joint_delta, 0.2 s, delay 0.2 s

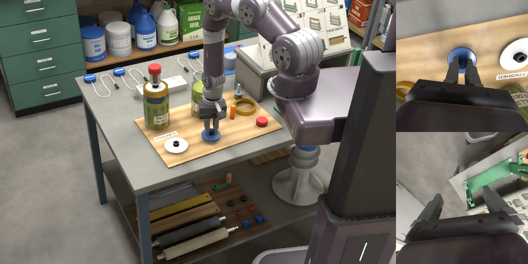R joints 17 20 7 113 0 40 -17, 403 -292 1142, 0 0 -100, 0 100 0, 94. L joints 29 68 22 92 0 -2 -29, 349 347 802, 0 0 -100, 0 100 0, 19. Torso joints 851. Base. Camera -970 608 1879, 77 -12 -63, -14 -99 2

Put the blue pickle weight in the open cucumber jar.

R500500500500500499500500 L488311577536496578516494 B500500500
